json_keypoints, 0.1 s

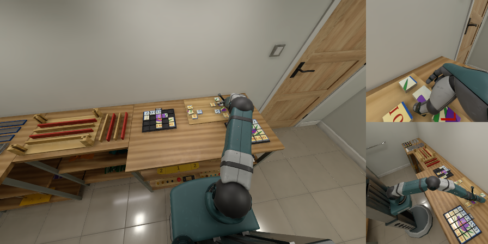R 792 -292 41, 55 27 -79, 45 -90 0, 39, tips 15 10 124, 15 84 125, 7 43 74. Base. Head -8 51. Camera 15 162 796, 62 -9 -78, -14 -99 0
{"arm": {"points": [726.1, -324.7, 135.9, 779.0, -265.5, 41.3, 805.2, -318.1, 41.3], "thumb": [15.4, 9.6, 124.1], "index": [14.9, 83.6, 125.3], "middle": [6.6, 43.1, 74.0]}, "base": [0.0, 0.0, 0.000], "head": [-0.141, 0.891]}

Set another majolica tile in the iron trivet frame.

{"arm": {"points": [725.1, -324.5, 127.7, 778.1, -265.5, 33.0, 804.2, -317.7, 33.0], "thumb": [14.9, 9.7, 124.1], "index": [14.9, 83.8, 125.3], "middle": [6.6, 43.1, 73.8]}, "head": [-0.141, 0.890]}
